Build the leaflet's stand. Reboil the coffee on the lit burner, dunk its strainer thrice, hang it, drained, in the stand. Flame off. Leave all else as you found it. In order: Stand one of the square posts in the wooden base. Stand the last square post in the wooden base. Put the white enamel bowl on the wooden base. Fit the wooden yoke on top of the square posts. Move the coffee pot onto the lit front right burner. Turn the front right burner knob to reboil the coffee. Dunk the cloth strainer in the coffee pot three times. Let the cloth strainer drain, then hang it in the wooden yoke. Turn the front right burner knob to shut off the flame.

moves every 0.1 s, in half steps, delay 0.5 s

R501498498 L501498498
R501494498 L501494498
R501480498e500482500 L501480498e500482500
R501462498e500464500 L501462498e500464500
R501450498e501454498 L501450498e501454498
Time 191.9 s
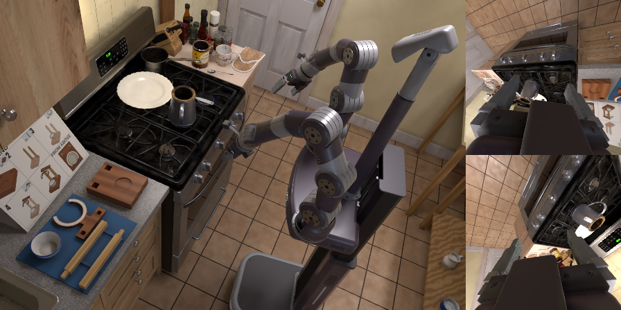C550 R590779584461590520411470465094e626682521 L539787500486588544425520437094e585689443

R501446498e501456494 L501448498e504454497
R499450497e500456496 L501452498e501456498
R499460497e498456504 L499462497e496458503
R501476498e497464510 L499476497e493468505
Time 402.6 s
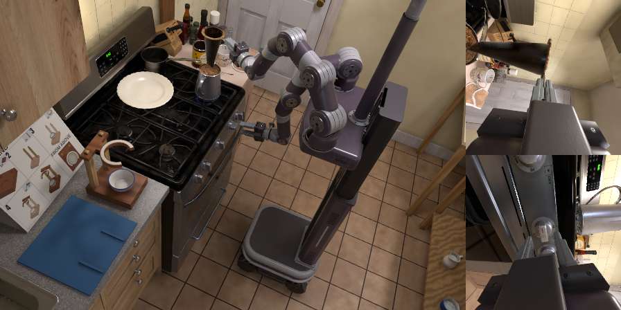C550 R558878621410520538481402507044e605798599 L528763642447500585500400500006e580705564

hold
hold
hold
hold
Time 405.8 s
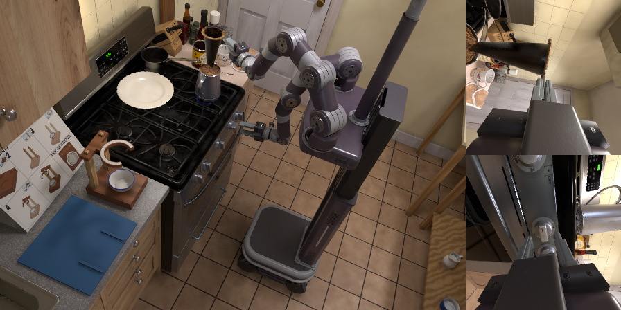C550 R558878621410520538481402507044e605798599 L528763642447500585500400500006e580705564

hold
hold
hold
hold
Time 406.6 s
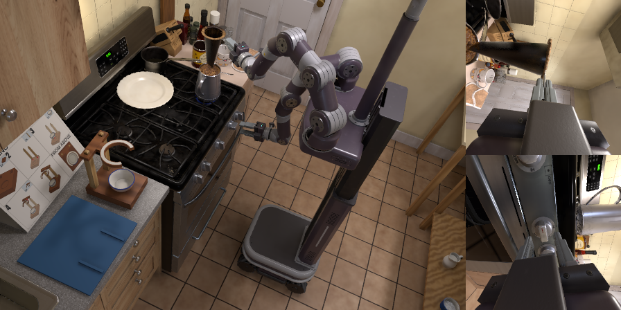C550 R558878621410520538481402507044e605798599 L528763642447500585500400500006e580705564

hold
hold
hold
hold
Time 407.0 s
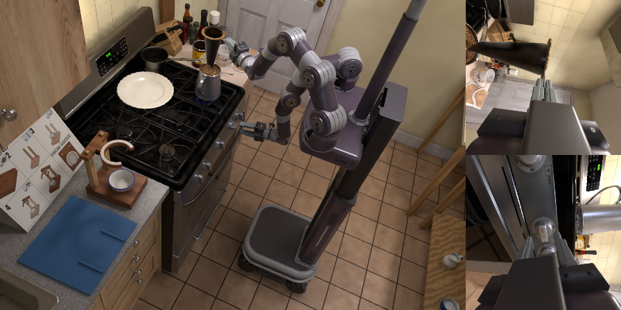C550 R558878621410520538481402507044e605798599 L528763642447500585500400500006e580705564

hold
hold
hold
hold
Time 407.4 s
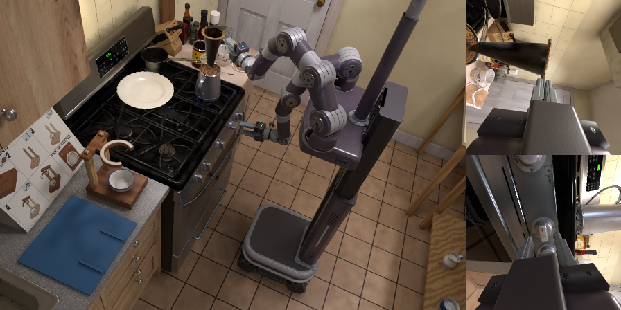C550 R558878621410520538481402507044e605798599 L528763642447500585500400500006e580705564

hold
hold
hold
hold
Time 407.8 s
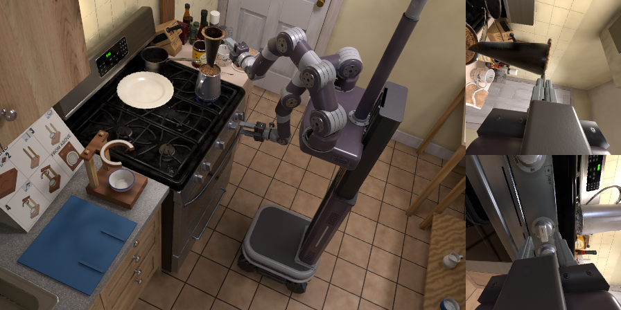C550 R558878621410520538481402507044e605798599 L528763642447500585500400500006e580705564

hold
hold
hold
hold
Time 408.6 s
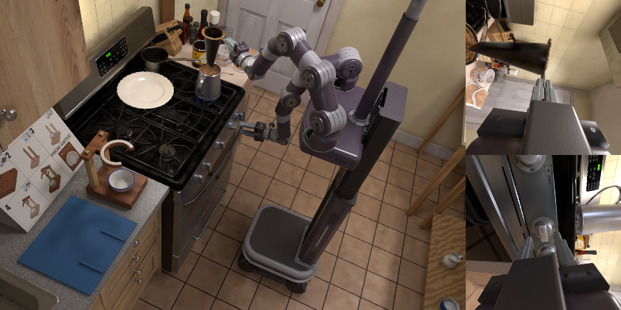C550 R558878621410520538481402507044e605798599 L528763642447500585500400500006e580705564

hold
hold
hold
hold
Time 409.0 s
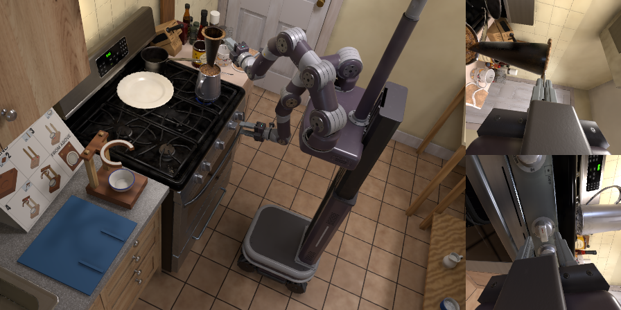C550 R558878621410520538481402507044e605798599 L528763642447500585500400500006e580705564

hold
hold
hold
hold
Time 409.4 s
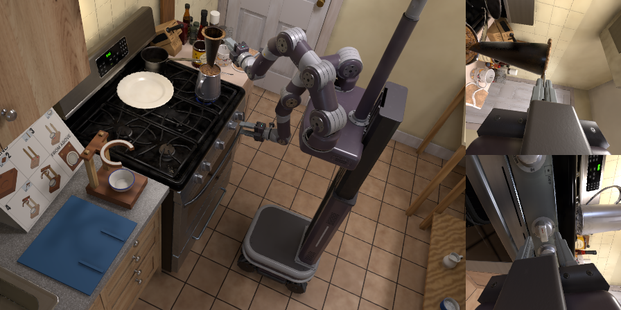C550 R558878621410520538481402507044e605798599 L528763642447500585500400500006e580705564

hold
hold
hold
hold
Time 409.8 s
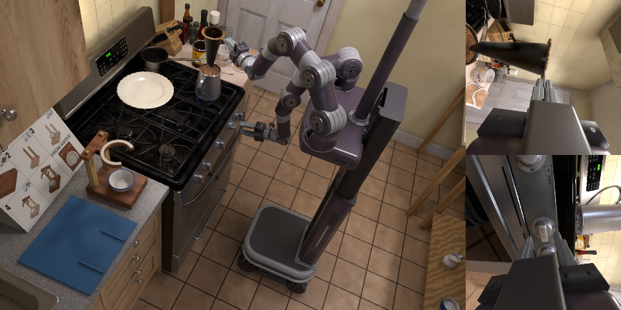C550 R558878621410520538481402507044e605798599 L528763642447500585500400500006e580705564

hold
hold
hold
hold
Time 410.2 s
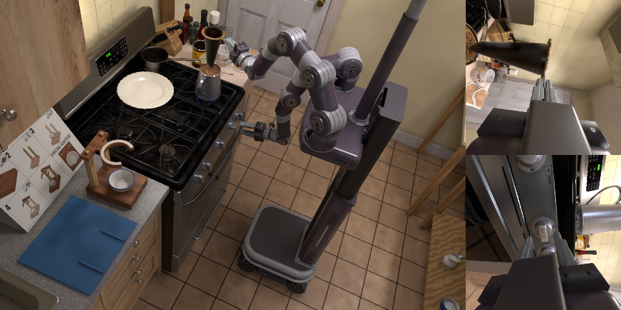C550 R558878621410520538481402507044e605798599 L528763642447500585500400500006e580705564

L494492481
L484486464502498501500
L473480446502494501500
L464474432502492501500
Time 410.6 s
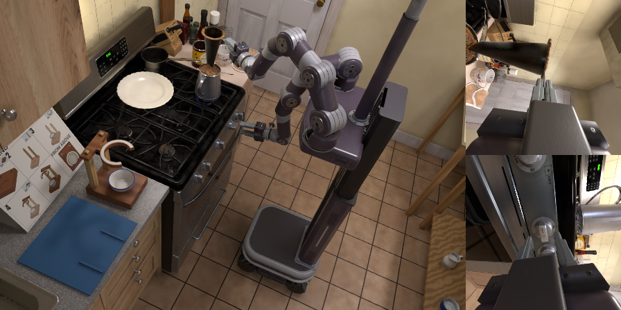C550 R558878621410520538481402507044e605798599 L528763642447500585500400500006e580705564

L459470418500492500500
L453470408500492500500
L448470403502490501500
L446472399501490503500
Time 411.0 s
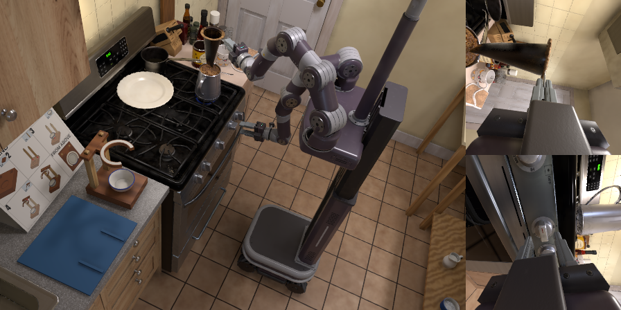C550 R558878622410520538481402507044e605798599 L526762639447500585500400500006e579704562

L446474399499490502500
L447480398500490500500
L447484398502490501500
L447486398502490501500
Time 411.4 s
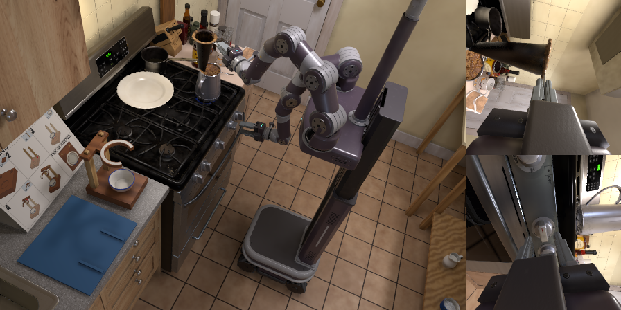C550 R558878621409520538481402507044e605798599 L517757622442500582500400500006e576698552

L446490399500490500500
L446494399500490500500
L449496399502488501500
L449496399502488501500
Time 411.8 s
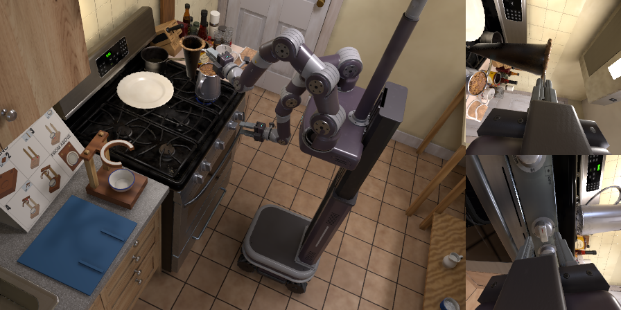C550 R558878621409520538481402507044e605798599 L506752601437500578500400500006e572693540

L449496399500490500500
L447494398500490500500
L449496399500490500500
L449496401501490503500
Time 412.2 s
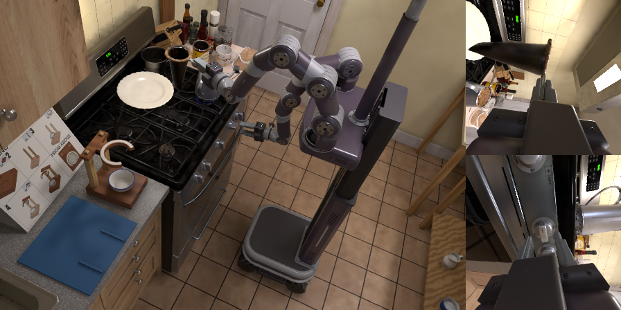C550 R558878621409520538481402507044e605798599 L494751580432500573499400500006e568692528

L448496400501488503500
L449496399500488500500
L450496400500490500500
L450496400500490500500
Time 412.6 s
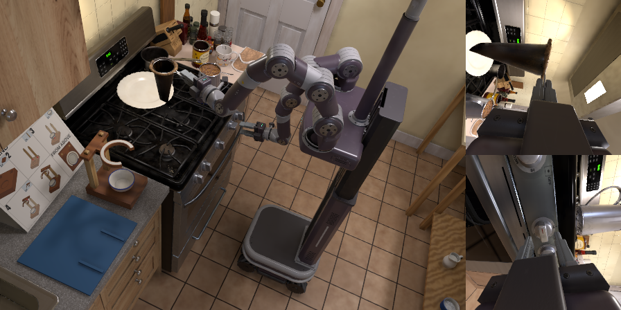C550 R558878621410520538481402507044e605798599 L481750555426501568499400500006e562694513

L449496401500488500500
L451496402500488500500
L452496405501490503500
L455494411501490503500
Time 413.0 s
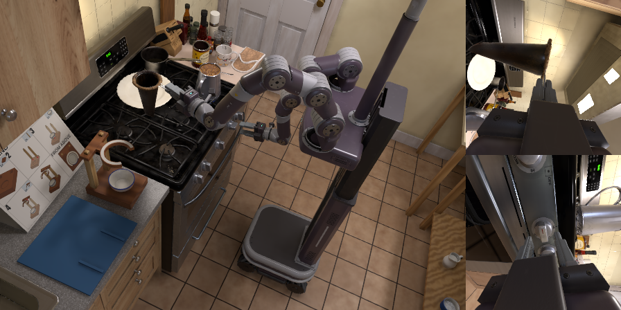C550 R558878621410520538481402507044e605798599 L470750534422501562499400500006e559699503

L462494424500490500500
L468496437500492500500
L478494456
L486496472501496503500
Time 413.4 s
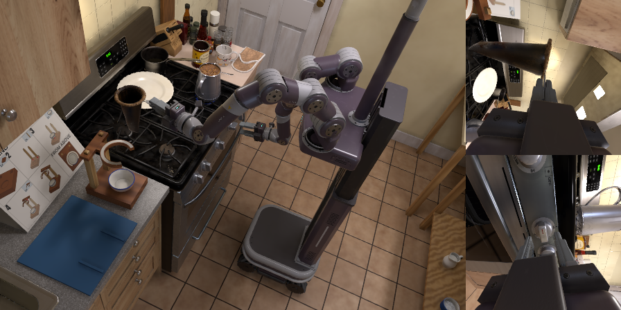C550 R558878621410520538481402507044e605798599 L460750515418501557498400500006e556703495

L494494485
hold
hold
hold
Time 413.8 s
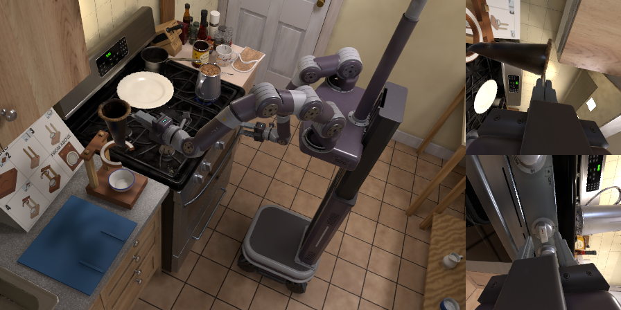C550 R558878621410520538481402507044e605798599 L450750496415502553498400500006e553712486

hold
hold
L506496506
hold
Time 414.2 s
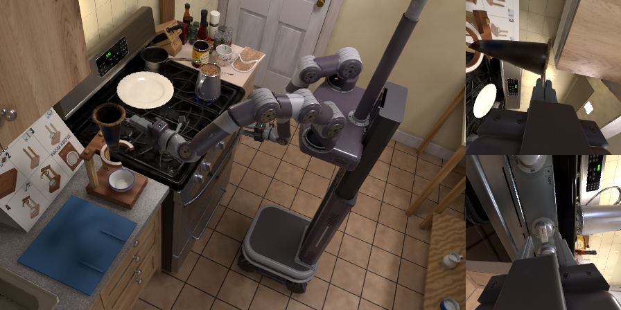C550 R558878621410520538481402507044e605798599 L448750493414501551499400499006e552713486

hold
hold
L504496502
hold
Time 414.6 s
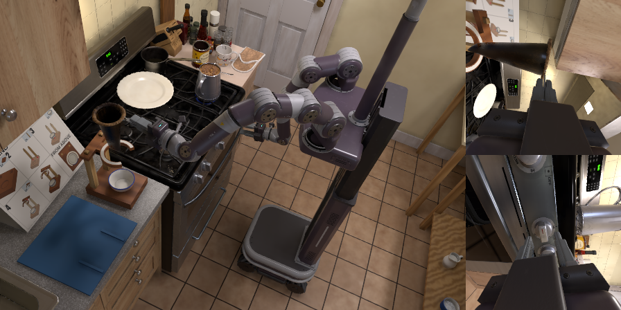C550 R558878621410520538481402507044e605798599 L448750493414501551499400499006e552713486

hold
hold
hold
hold
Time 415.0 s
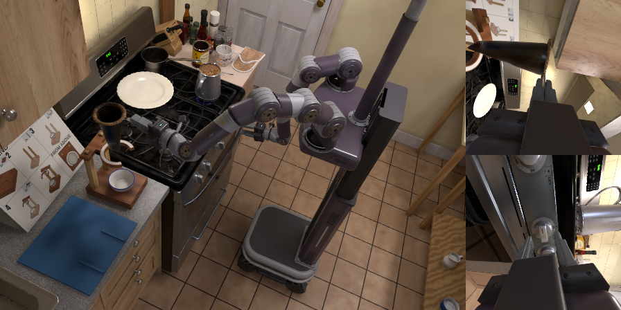C550 R558878621410520538481402507044e605798599 L449750494414501551499400499006e552712486

hold
hold
hold
hold
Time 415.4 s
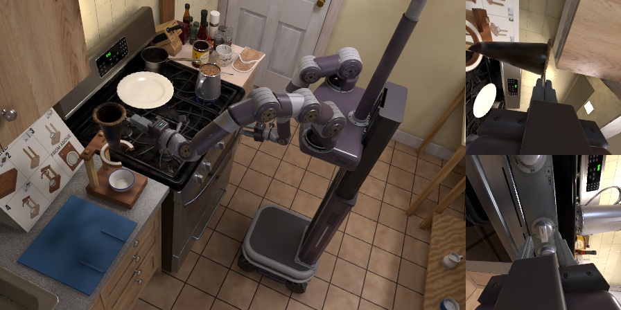C550 R558878621410520538481402507044e605798599 L449750494414501551499400499006e552712486

hold
hold
hold
hold
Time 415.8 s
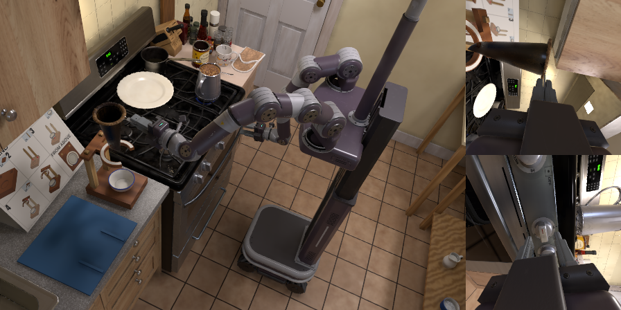C550 R558878621410520538481402507044e605798599 L449750494414501551499400499006e552712486

hold
hold
hold
hold
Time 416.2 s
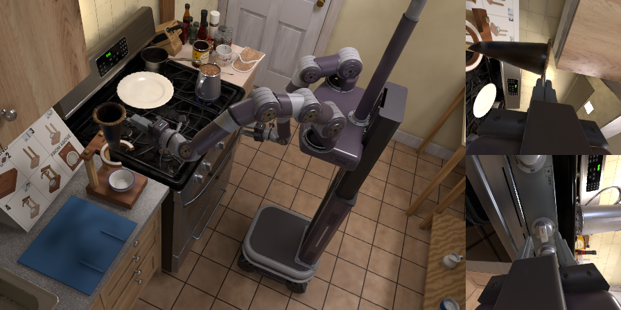C550 R558878621410520538481402507044e605798599 L449750494414501551499400499006e552712486

hold
L509518505500498500500
L512544507500496500500
L514570508499494502500
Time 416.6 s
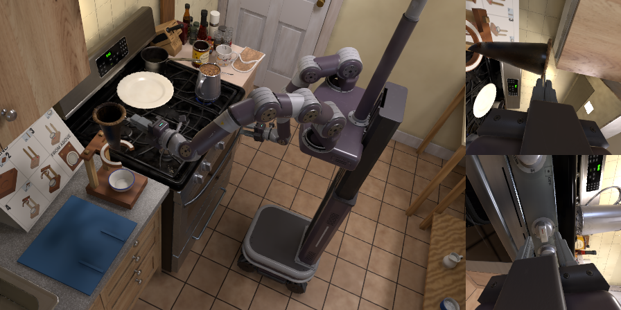C550 R558878621410520538481402507044e605798599 L449750494414501551499400499006e552712486

L515588506497494501500
L511598504
L508602502
L506602501
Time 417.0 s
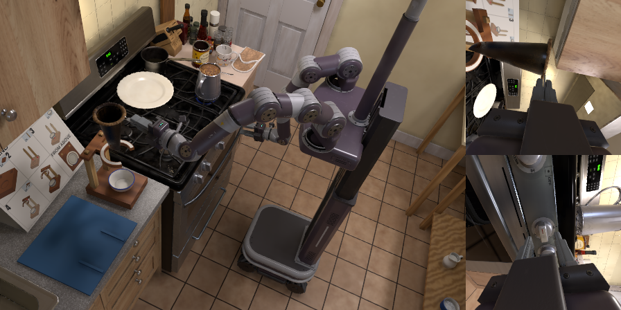C550 R558878621410520538481402507044e605798599 L449751494414501551498400499006e552713486

L506596501502498501500
L506578501
L507560504
L505540503
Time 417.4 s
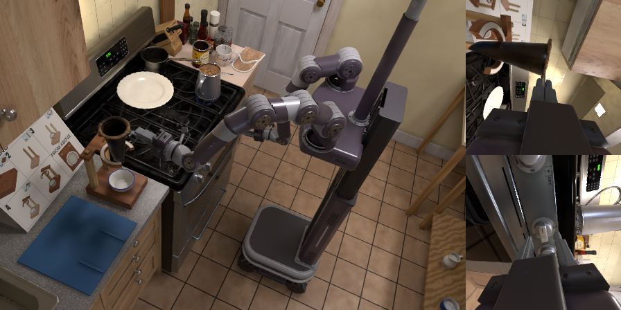C550 R558878621410520538481402507044e605798599 L451769495412502548498400501006e549722486

L504528502
L504520500
L504518500500500500530
L504508502
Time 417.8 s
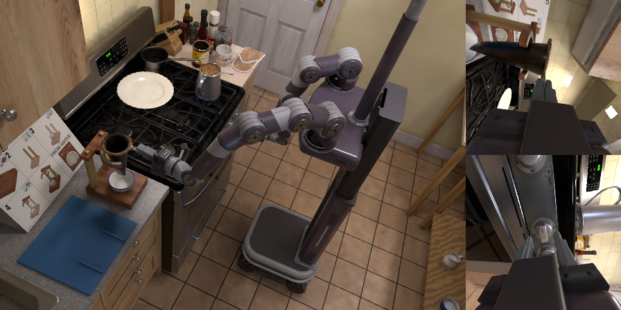C550 R558878621410520538481402507044e605798599 L451791495412502548498400500006e546742485

hold
hold
hold
hold
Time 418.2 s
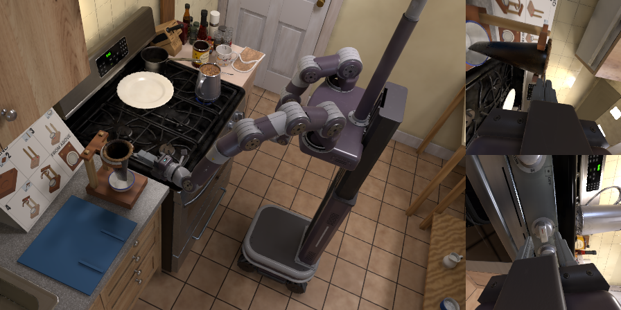C550 R558878621410520538481402507044e605798599 L451798495412502547498400500006e546747485

L505498498
L518496492
R501498503 L536496484
R493500505 L556494474
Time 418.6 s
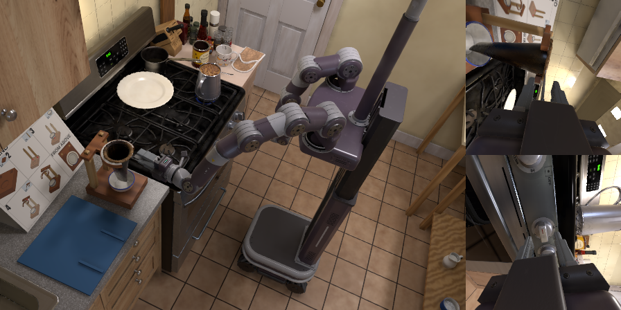C550 R558878621410520538481402507044e605798599 L451799495412502548498400500036e545748485

R482504508 L569494465
R477506513498500499500 L579494459
R477504513 L582496459
R477504513498502499500 L578496463
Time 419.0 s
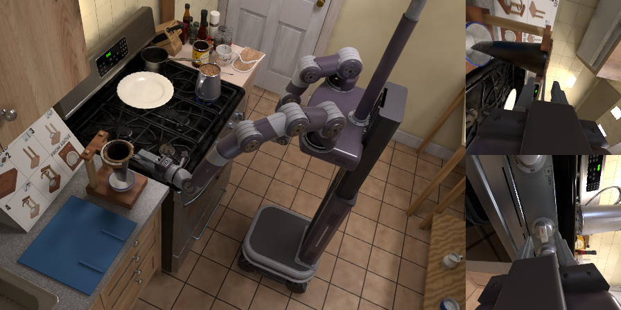C550 R558878621410520538481402507044e605798599 L453799494412502547498400500036e547746483

R481504510499502497460 L569496465
R490502506501500498460 L553496474
R498498504500500500460 L536496484
R501498503499500502483 L522496494
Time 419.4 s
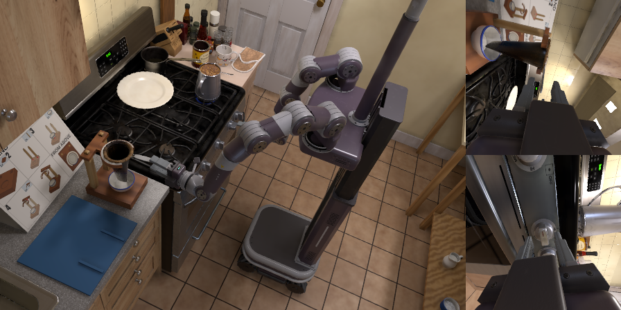C550 R555879623410520538481402507044e605798601 L466799487412502547498400500036e550741477

L510496499
R502498501500500500500
hold
hold
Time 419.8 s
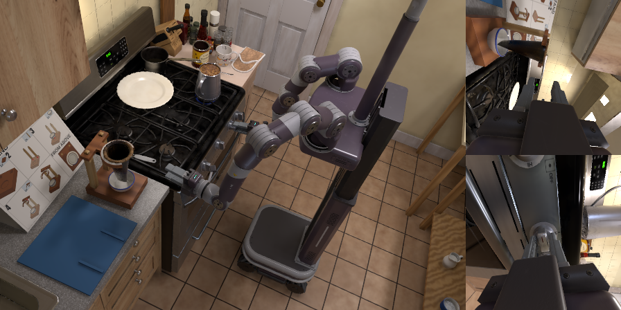C550 R550879624410521538480402508017e604799602 L480799480412502547498400500036e556737470

hold
hold
L504498502
hold
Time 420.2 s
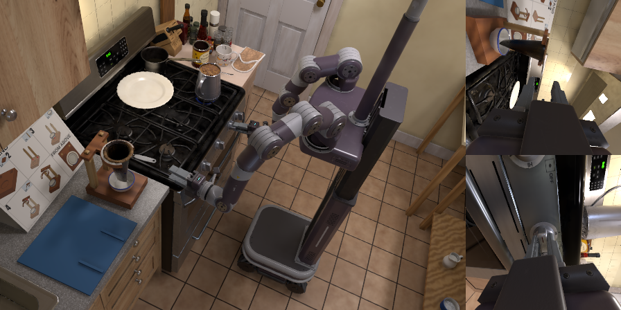C550 R550879624410521538481402508018e604799602 L482798479412502547498400500036e557736469

L502500501
hold
hold
hold
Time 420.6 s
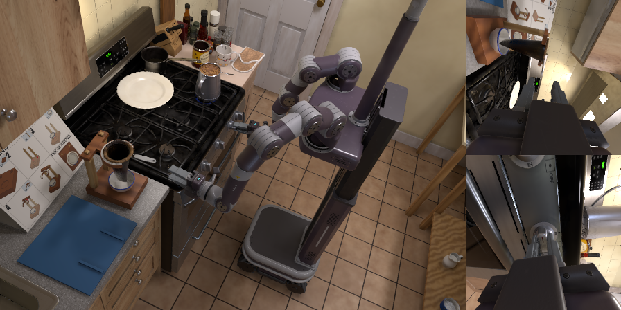C550 R550879624410521538481402508018e604799602 L482798479412502548498400500036e557736468

R502498501492502502500
R502498501477504508500
R502498501457508515500
R502498501439512524500
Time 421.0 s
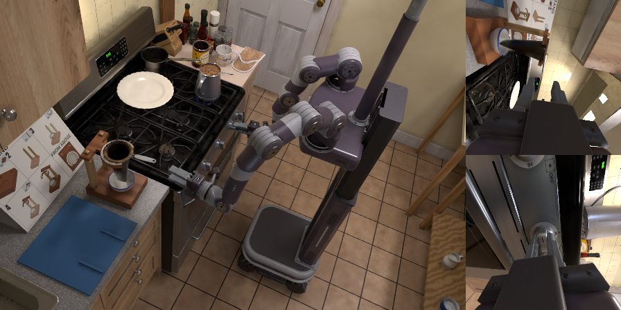C550 R550879624410521538481402508018e604799602 L482799479412502548498400500036e557737468

R502498501429514529500
R502498501426514530500
R502498501426514530500
R502498501426512530500
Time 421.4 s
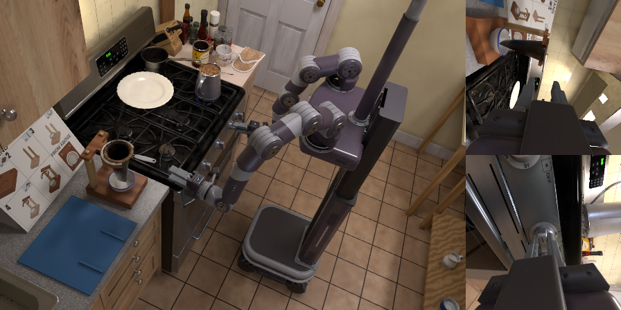C550 R550879624410521538486403519018e604799602 L482799479412502548498400500036e557737468

R500500500426512530500
R500500500426514530500
R500500500434512528500
R501500498449508522500
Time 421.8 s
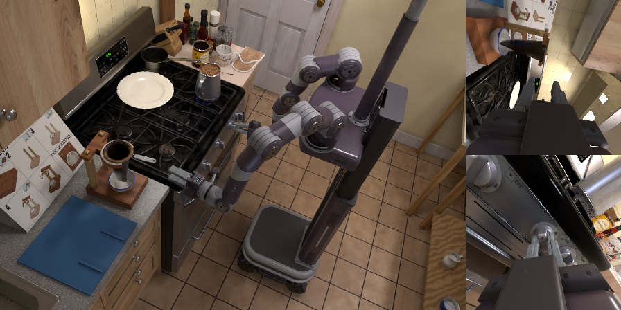C550 R550879625410520538507419559018e605799603 L482799478412502548498400500036e557737468

R501500498461506517500
R501500498466504516500
R501500498470504513500
R501500498473502512500
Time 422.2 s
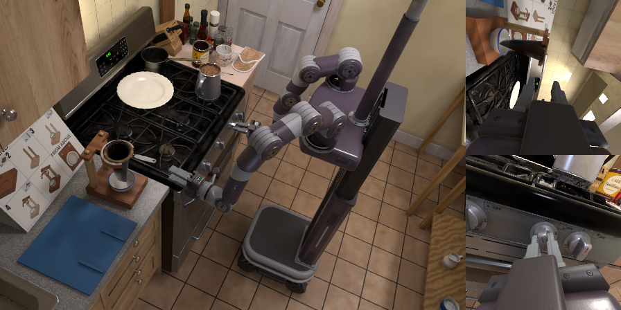C550 R550879625410519538530464588018e606800602 L482799479412502548498400500036e557737469

R502498501500500500500
hold
hold
hold
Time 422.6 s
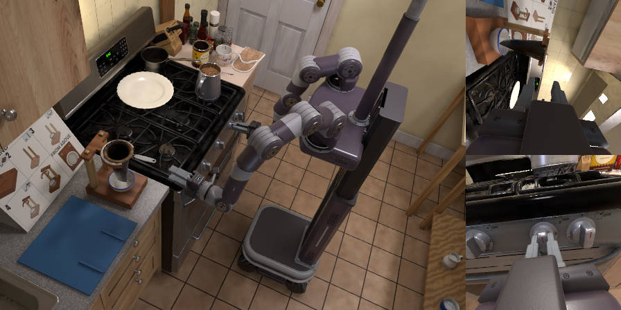C550 R550879625410519539539498592018e607800602 L482799479412502548498400500036e557737469

hold
R502498501499500502526
hold
hold
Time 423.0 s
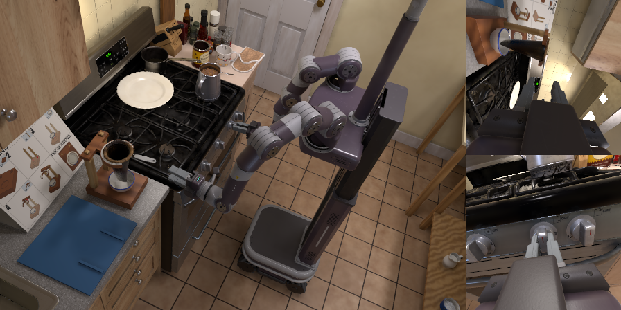C550 R550879625410519539540501592018e607800602 L482799478412502548498400500036e557737468

hold
hold
hold
hold
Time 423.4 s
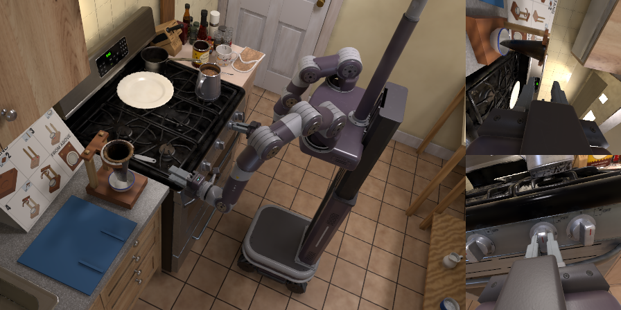C550 R550879625410518539540501592035e607800602 L482799479412502548498400500036e557737468

R514496496
R532492488
R550482480
R564470476500500500500
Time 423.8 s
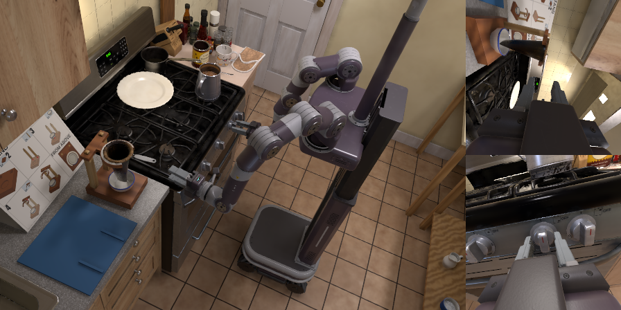C550 R550879625410518539540502592044e607800602 L482799479412502548498400500036e557737468

R555450480
R531430490
R511430497
R504446502
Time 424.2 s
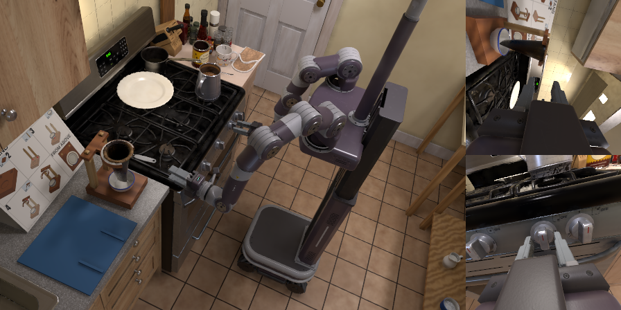C550 R553878624410518539540502592044e607799601 L482799479412502548498400500036e557737468

R501468503
R501486503
hold
hold
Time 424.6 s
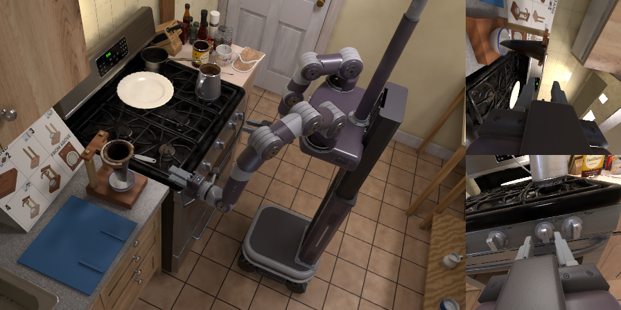C550 R563869619410519539540502592044e605790596 L482799478412502548498400500036e557737468

hold
hold
hold
R504498502
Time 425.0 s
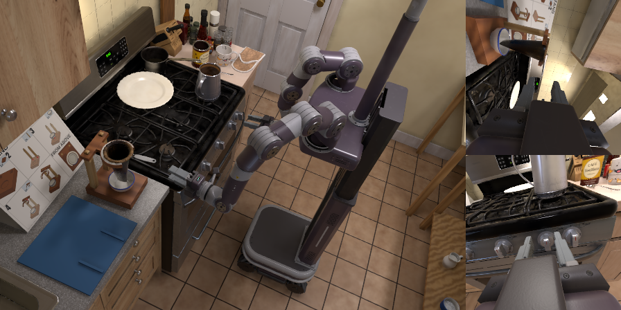C550 R563861619410519539540502592044e602784595 L482799479412502548498400500036e557737469

hold
hold
hold
hold
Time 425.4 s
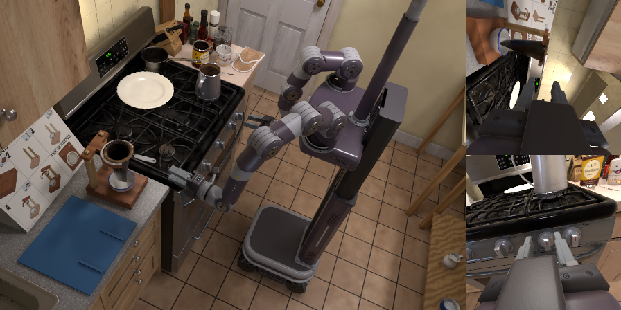C550 R563861619410518539540502592044e602784595 L482799479412502548498400500036e557737469

hold
hold
hold
hold
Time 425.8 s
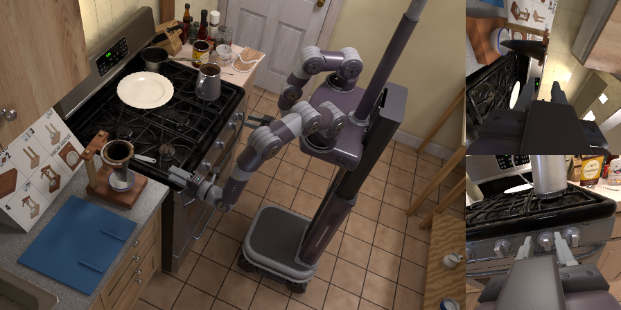C550 R564861619410518539540502592044e602784595 L482799479412502548498400500036e557737469

hold
hold
hold
hold
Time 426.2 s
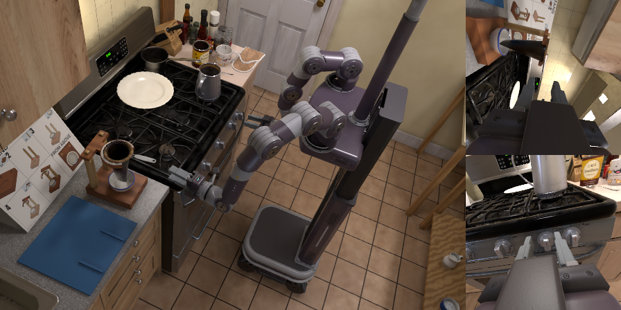C550 R564861619410518539540502592044e602784595 L482799479412502548498400500036e557737469

hold
hold
hold
hold
